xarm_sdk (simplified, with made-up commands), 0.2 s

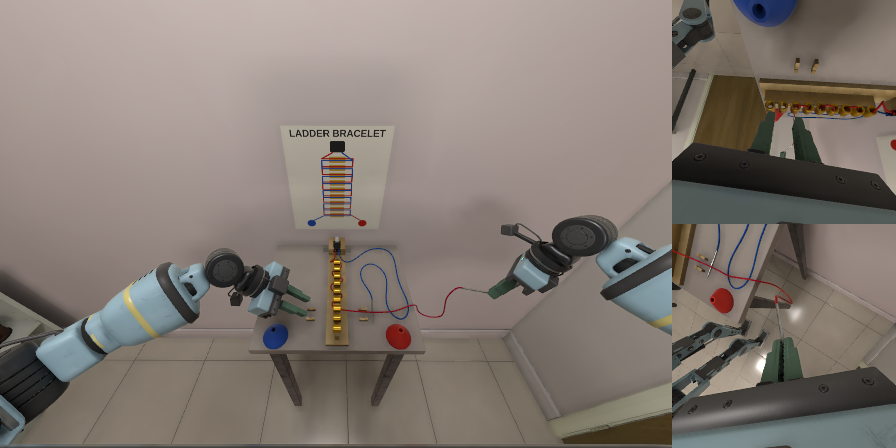R 446 -384 148, 6 29 -95, 67 -72 -18, 3. L 432 82 110, 0 -71 -71, 98 -13 12, 25. Base. Head 0 40. Camera 138 0 620, 77 0 -64, 0 -100 0
right.set_servo_cartesian([445.6, -383.5, 147.7, -169.4, -13.8, 40.2])
right.set_gripper_position(27)
left.set_servo_cartesian([432.0, 81.9, 110.1, 170.4, 44.1, 76.0])
left.set_gripper_position(197)
base.move(0.0, 0.0, 0.0)
head.move(0.0, 40.1)

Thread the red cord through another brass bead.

right.set_servo_cartesian([428.1, -323.1, 145.5, -163.2, -11.4, 30.3])
right.set_gripper_position(3)
left.set_servo_cartesian([432.0, 74.9, 111.1, 168.4, 43.7, 73.1])
